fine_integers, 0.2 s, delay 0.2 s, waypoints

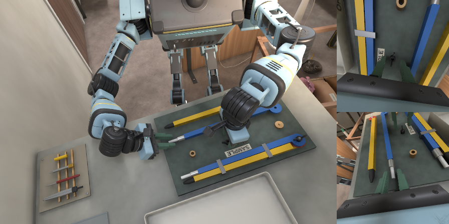R 623 -140 33, -20 76 -62, 97 25 0, 23. L 641 59 53, 0 -1 -100, -99 -17 0, 39. Base. Camera 929 -73 727, -52 -8 -85, 4 99 -12
62349,-13978,3274,-14288,-18466,-6934,2346,64066,5903,5263,23966,-20152,109,3925,0,0,0

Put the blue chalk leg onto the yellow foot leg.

62363,-14046,3257,-14329,-18520,-6920,2254,64074,6103,3063,23865,-20265,123,3925,7,-15,4
